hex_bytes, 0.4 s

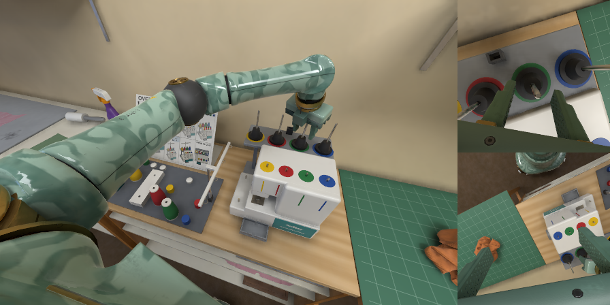R 245 3 86, 0 100 0, -87 0 49, 110. L 241 341 442, 25 94 23, 66 0 -75, 46. Base. Head 30 45. Camera 646, 0 70 71, 100 0 0

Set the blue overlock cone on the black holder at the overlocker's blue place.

8008008008008008000006F46C943481080B7D8943800800800800800
